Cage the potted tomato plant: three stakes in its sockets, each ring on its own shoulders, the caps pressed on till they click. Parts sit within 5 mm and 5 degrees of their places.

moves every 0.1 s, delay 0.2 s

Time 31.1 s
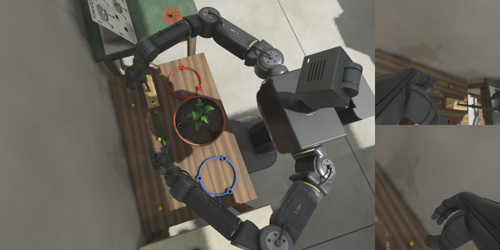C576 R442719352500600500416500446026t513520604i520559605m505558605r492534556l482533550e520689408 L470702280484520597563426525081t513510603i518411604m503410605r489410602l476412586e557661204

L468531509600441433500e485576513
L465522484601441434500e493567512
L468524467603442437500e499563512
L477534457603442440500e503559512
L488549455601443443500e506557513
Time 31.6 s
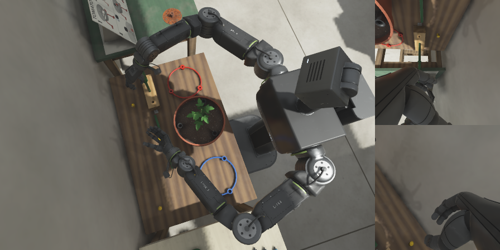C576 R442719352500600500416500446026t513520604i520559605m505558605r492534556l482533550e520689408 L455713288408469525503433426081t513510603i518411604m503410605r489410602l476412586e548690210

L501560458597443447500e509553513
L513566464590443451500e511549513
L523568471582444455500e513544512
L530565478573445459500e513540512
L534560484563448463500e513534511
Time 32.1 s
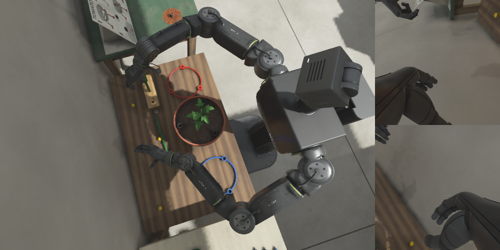C576 R442719352500600500416500446026t513520604i520559605m505558605r492534556l482533550e520689408 L452737270428561466562533429081t513510603i518411604m503410605r489410602l476412586e550712214

L535552489553453467500e512530511
L533543493542459472500e512525510
L529534496533466476500e510520508
L524525498523474482500e507515507
L517516499515482487500e504510505
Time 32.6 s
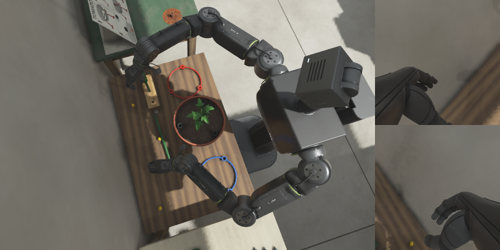C576 R442719352500600500416500446026t513520604i520559605m505558605r492534556l482533550e520689408 L465759265478598501597522506081t513510603i518411604m503410605r489410602l476412586e556726218

L510508499508490493500e502505503
hold
hold
hold
hold
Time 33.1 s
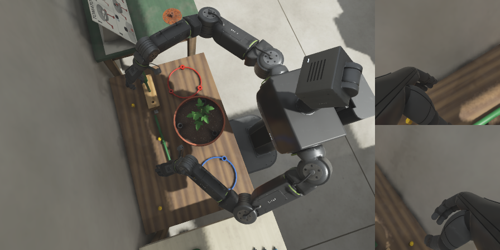C576 R442719352500600500416500446026t513520604i520559605m505558605r492534556l482533550e520689408 L472766266493598520594500533081t513510603i518411604m503410605r489410602l476412586e558730219

hold
Li501500500r500513501l500504502
Li502500500m501500500r500537494l502524506
Lm502500500r502552471l505549493
Lr502539456l506549469
Lr502518465l504527462
L501500500r501503484l501506473
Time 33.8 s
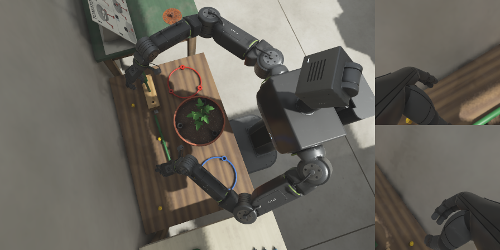C576 R442719352500600500416500446026t513520604i520559605m505558605r492534556l482533550e520689408 L472766266493598520594500534081t513510603i519411604m505410605r490459584l479452587e558730219

Lr500500497l500500491
L501501500t500499500i500504501m500502500r500499496l500499496
L502511502501500501500t500493501i500510501m500507500
L502526505503500501500t500488501i500514501m500512500
L502544508505500502500t500485501i500512500m500512500
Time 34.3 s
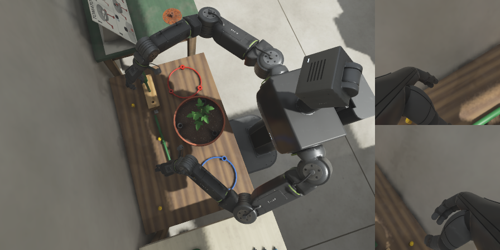C576 R442719352500600500416500446026t513520604i520559605m505558605r492534556l482533550e520689408 L472766266493598520594500534081t513510603i520414605m505412605r492466557l482467551e558730219

L502558511506500502500t500487500i500511500m500512500
L502565513507500503500t500488500i500511500m500512500e510523520
L502568513507499503500t500487500i500511500m500512500e509522523
L502561512506499503500t500494500i500505500m500510500e506518523
L503552510505500502500t500496500i500504500m500505500
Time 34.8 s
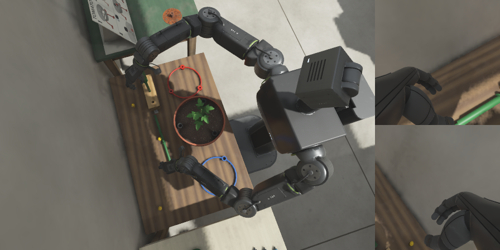C576 R442719352500600500416500446026t513520604i520559605m505558605r492534556l482533550e520689408 L472786270491596526594500533044t513489605i520434606m505431605r492466556l482467550e562737224

L503535507504500502500t500500499m500501500
L502519503t501488498i500508499m500505499r500500498l501500499
Lt500498500i500501500m500501500r500501500
Lt500492499i500504499m500505499r500500499l500500499
Lt499504501i500497500m500499500r500500501l500500501
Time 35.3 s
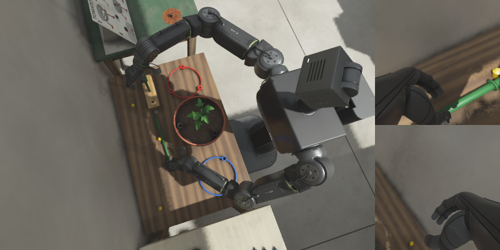C576 R442719352500600500416500446026t513520604i520559605m505558605r492534556l482533550e520689408 L472803273489594532594500534025t513479604i520443605m505440605r492466555l482467550e564742231

Ll500500501
L501502500
L500511500
L500519501t500495500i500504500m500504500
L500523501t500494500
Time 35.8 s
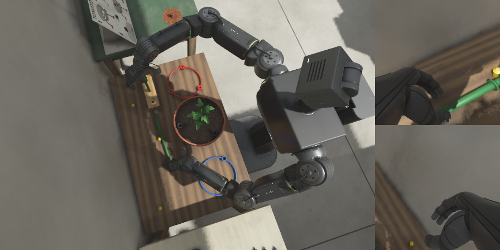C576 R442719352500600500416500446026t513520604i520559605m505558605r492534556l482533550e520689408 L472803273489594532594500534029t512482605i520440605m505440605r492466556l482467550e564743232

L501521501i500504500m500504500
L501514501t500495500i500504500m500504500
Lt500496500i500504500m500504500
Lt500496500i500504500m500504500
Lt500495500i500504500m500504500
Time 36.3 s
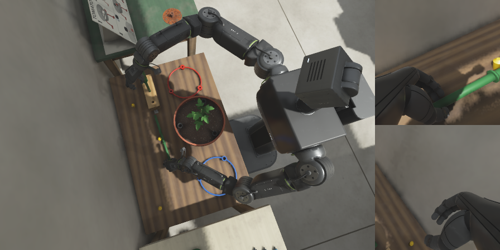C576 R442719352500600500416500446026t513520604i520559605m505558605r492534556l482533550e520689408 L472811274489594532594500534017t513475605i520446605m505445605r492466556l482467550e563744236

Lt500497500i500505500m500504500
Lt500500499i500505500m500499500
Lt501493498i500502499m500502499r500500499l500500499
L501499499t501485495i499504498m500505497r500500497l500500498
L506497489t502479493i498507497m500508497
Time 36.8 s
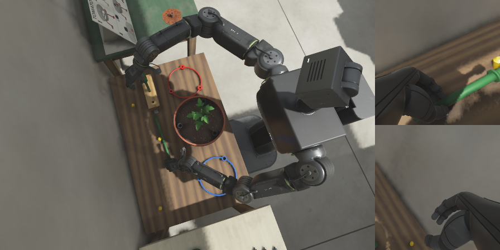C576 R442719352500600500416500446026t513520604i520559605m505558605r492534556l482533550e520689408 L472811274489594532594500534012t512474605i520450606m505448605r492466556l482467550e563744237

L513495477t502482493m499508496l501500498
L518494464499500500500i499509497m499509497r500500498l501500498
L520494456498500500500t501484494m499510496r500500498
L520496452498500499500r500500498l500500498e518493462
L520498450497500499500e517490464
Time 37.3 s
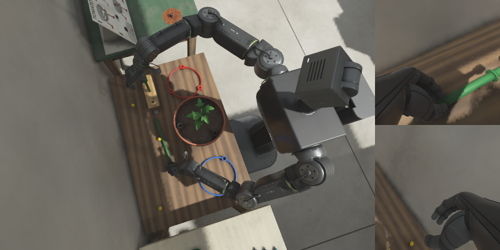C576 R442719352500600500416500446026t513520604i520559605m505558605r492534556l482533550e520689408 L475810267488594532594500534007t513469604i520450605m505448605r492466552l483467547e566744231

L519499449497500499500r500500498l500500498
L518499448497500499500
L515499447496501498500
L511499447496503498500r500499498l500499498
L505500446495505498500
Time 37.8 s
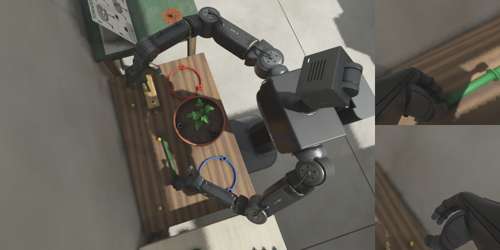C576 R442719352500600500416500446026t513520604i520559605m505558605r492534556l482533550e520689408 L483810246490596528594500534007t513469604i520451605m505449605r492466550l482467545e574741217

L501501447495506498500
L498502449495507499500
L497503454496507499500r499499499l500499500
L498503465
L498501480498502500500
